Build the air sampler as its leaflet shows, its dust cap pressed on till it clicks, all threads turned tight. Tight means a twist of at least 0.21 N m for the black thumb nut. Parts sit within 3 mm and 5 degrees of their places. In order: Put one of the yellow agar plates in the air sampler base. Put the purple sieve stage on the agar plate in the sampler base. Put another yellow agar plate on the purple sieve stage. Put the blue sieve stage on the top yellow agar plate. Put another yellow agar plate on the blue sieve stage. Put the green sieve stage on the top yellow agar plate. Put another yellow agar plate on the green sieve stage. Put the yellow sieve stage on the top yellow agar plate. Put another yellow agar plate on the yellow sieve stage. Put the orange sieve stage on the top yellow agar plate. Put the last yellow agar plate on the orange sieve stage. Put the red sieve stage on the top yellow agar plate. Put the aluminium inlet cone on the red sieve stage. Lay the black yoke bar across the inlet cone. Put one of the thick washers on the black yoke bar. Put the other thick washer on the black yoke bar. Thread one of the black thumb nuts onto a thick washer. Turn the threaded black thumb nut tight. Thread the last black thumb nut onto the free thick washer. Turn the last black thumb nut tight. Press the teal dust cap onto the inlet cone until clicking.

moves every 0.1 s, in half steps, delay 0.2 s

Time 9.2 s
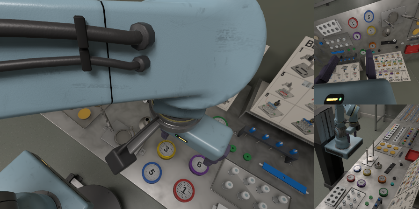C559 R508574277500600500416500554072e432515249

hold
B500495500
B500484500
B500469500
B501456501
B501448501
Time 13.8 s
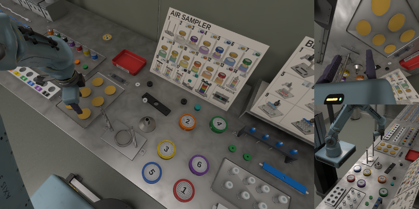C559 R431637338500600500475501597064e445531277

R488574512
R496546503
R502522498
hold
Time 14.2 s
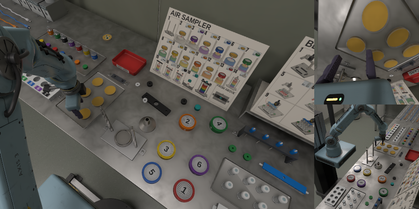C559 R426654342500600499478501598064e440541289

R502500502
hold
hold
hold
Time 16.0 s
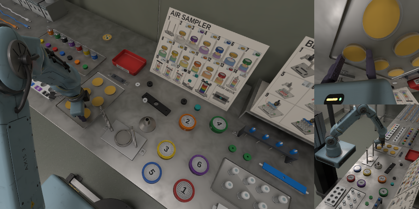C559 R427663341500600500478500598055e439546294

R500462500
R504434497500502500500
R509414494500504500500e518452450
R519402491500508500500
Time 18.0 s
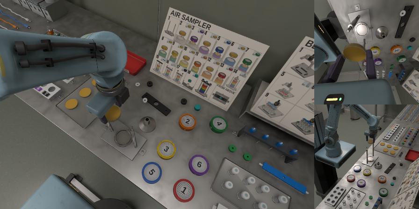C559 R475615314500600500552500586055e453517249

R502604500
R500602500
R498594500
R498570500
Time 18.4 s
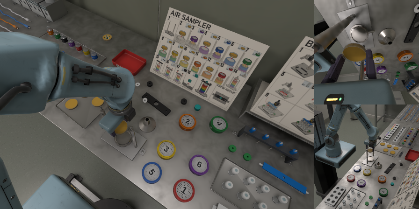C559 R477637313500600500554500584055e457523262

R500546500
R500522500
hold
hold
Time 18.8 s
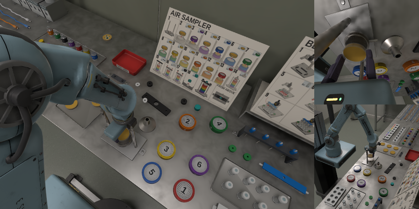C559 R477651313500600500554500584055e461530273

hold
R500500500
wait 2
R500510500
R498522502
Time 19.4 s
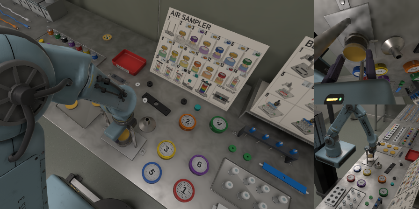C559 R477652313500600500554500584055e461530274

R498526502
R498524500
R500518500
R500514500
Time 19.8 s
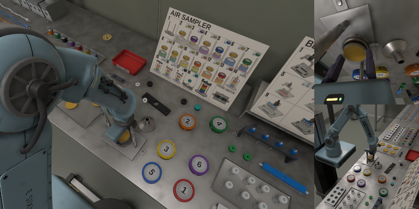C559 R476655313500600500554500584055e462532277

R500508500
hold
hold
R500502500500500500510
R500502500500500500508
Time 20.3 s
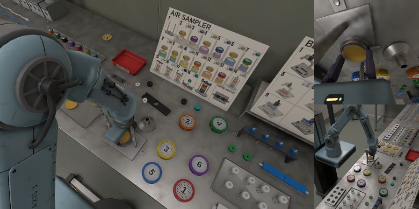C559 R476658313500600500554500584055e463534279

R500500500
hold
R502498502
R503496504e507498495
R502484502
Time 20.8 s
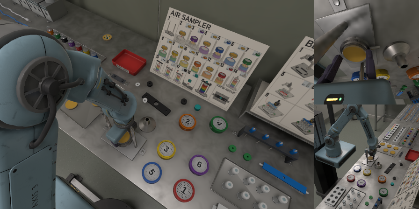C559 R476659313500600500554500584063e463534279

R502468500
R498444500
R498416500
R500396500
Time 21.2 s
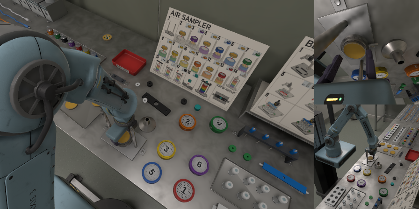C559 R477655314500600500554500584063e463532276

R502392500
R519402495500500500510
R550418484
R579452475
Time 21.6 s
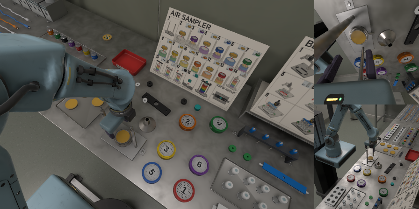C559 R477637314500600500554500584063e457523261

R596488470
R606512467
R602526467
R602534469
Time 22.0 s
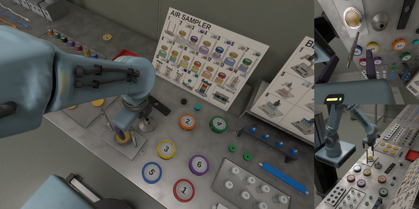C559 R492622309500600500554500584072e460520253

R602538469
R598538468
R598540468500500498500e569528511
R598542468
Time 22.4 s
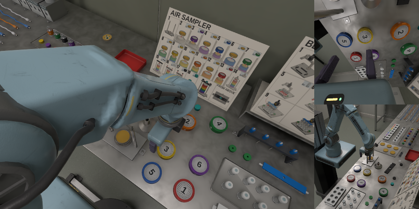C559 R515629302499600500554500584072e472524257

R596544468
R593552471
R581562475
R558562483
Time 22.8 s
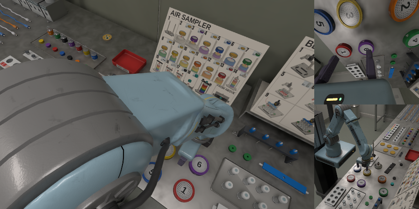C559 R536638294500600500554500584072e488532259

R531554491
R508536499
hold
hold
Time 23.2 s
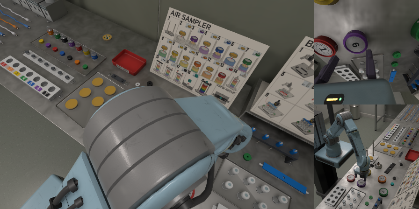C559 R549650290500600500554500584072e500541261

hold
hold
hold
hold
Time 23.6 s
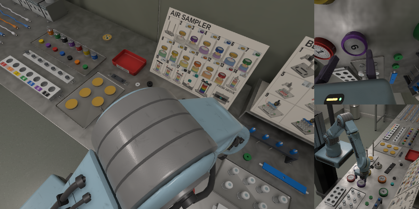C559 R549653290500600500554500584072e501542262

hold
R498516500
R498530500
R500532500
R500526500500500500486
R498516498
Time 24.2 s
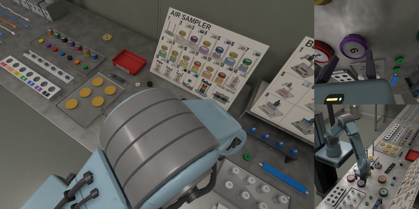C559 R549658290500600500554500584072e503544263

R498506498
hold
hold
hold
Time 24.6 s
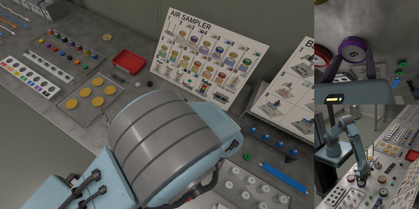C559 R549660290500600500554500584062e504546264

R500500500500500500494
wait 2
R500484500
R498462500
R486436504
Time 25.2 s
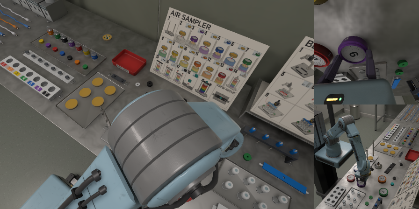C559 R549660290500600500554500584062e504546264

R475418508
R459412513
R444414517
R434422521
